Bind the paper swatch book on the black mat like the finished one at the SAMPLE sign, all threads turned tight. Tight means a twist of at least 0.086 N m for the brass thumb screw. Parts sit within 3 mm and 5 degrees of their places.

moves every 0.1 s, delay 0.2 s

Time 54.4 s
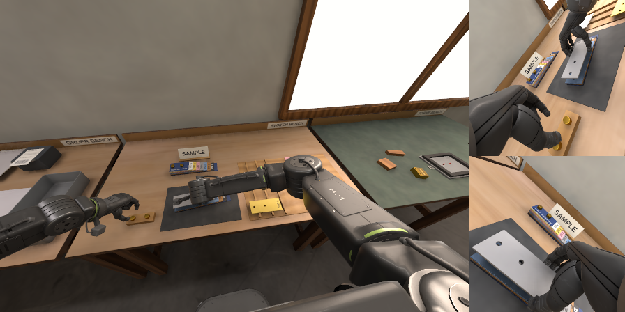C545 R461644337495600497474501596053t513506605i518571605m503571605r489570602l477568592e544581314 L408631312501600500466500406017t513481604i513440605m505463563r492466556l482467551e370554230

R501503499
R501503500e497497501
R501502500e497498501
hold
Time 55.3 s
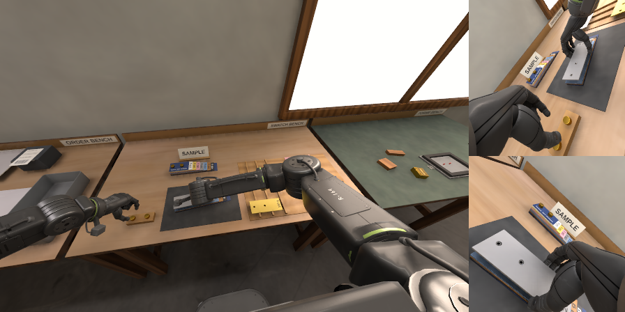C545 R461646337495600498474501596053t513506605i518571605m503571605r489570602l477568592e544581314 L408631312501600500466500406017t513481604i513440605m505463563r492466556l482467551e370554230

R502508499t500503500i499499500r501499500
R502505499t500501500i500499500r500499500
Rt500499500i500501500m500501500r500501500
Rt500499500m500502500r500502500l500502500
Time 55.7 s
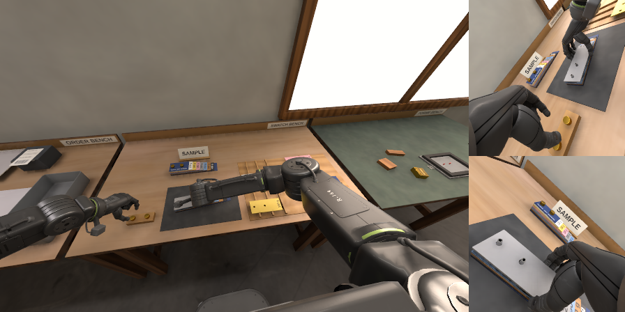C545 R461649337495600498474501596053t513506604i518571605m503571605r490570602l477568592e543583313 L408631312501600500466500406017t513481604i513440605m505463563r492466556l482467551e370554230

Rt500498500i500502500m500503500r500503500l500503500
Ri500502500
Ri500502500m500502500l500502500
Ri500502500r500502500l500505500
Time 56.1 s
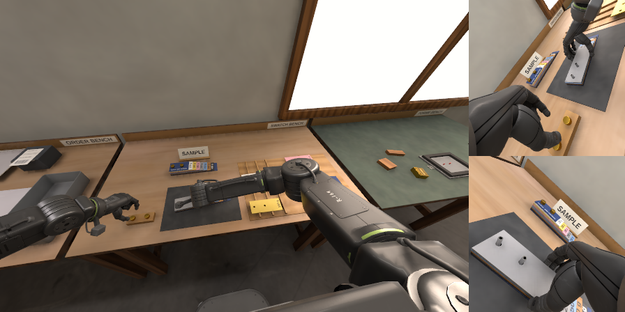C545 R461649337495600498474501596057t513504604i518573605m503574605r490573602l477571592e543583313 L408631312501600500466500406017t513481604i513440605m505463563r492466556l482467551e370554230

Rr500502500
hold
Rt500501500l500502500
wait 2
R501488499t500498500i500502500m500502500r500502500l500503499
R504476501
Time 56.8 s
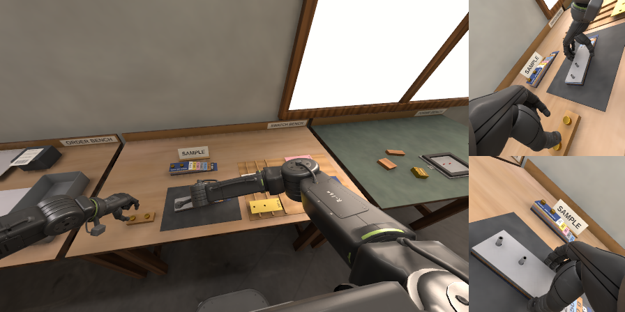C545 R461649337495600498474501596058t513504604i518575605m503575605r489575602l477575592e543583313 L408631312501600500466500406017t513481604i513440605m505463563r492466556l482467551e370554230

R517470507
R533473515500501500500e531481508
R549483523e544483505
R559492528500502499500e550485501
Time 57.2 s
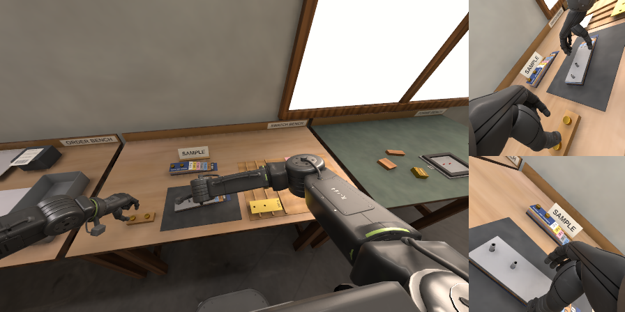C545 R466641339495600498474501597062t513502605i518576605m503577605r489577602l477578591e549579315 L408631312501600500466500406017t513481604i513440605m505463563r492466556l482467551e370554230

R564498530e552488497
R565500530500502499500e550489494
R565500531500502500500e549489491
R565500530500502500500e547489488
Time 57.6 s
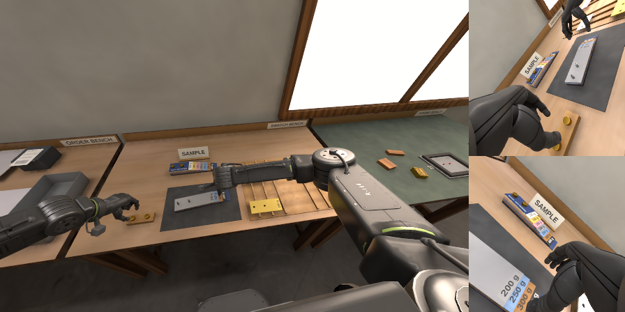C545 R486639349495600498476501597062t513502604i518576605m503577605r489577602l477578590e566574315 L408631312501600500466500406017t513481604i513440605m505463563r492466556l482467551e369554230

R565500531501502500500e542489487
R565500531501503500500e540489485
R565500531e534490486
R565501530500502499500e530491486
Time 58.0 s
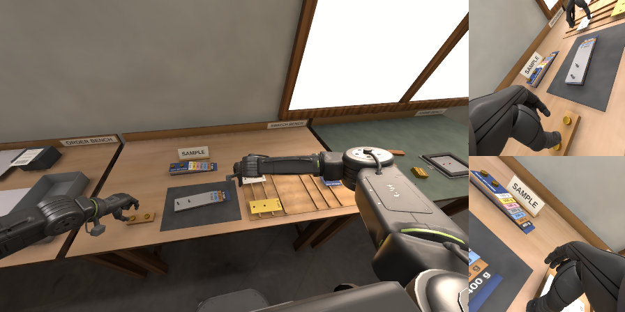C545 R507640360495600498478500598062t513502604i518576605m503577605r489577602l477578590e582571311 L408631312501600500466500406017t513481604i513440605m505463563r492466556l482467551e369554230

R565501530500502499500e527490486
R565500531500502499500e523491487
R565500531501503500500e519491489
R564500531
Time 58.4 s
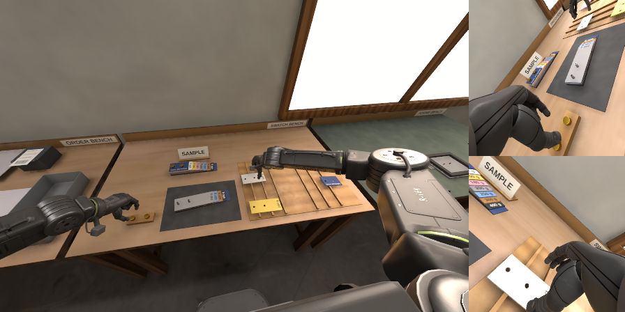C545 R529640371496600498480501598062t513502604i518576605m503577605r489577602l477578590e592567306 L408631312501600500466500406017t513481604i513440605m505463563r492466556l482467551e369554230

R565500530501503500500
R565500530
R564500531501502499500
R563501531501502499500
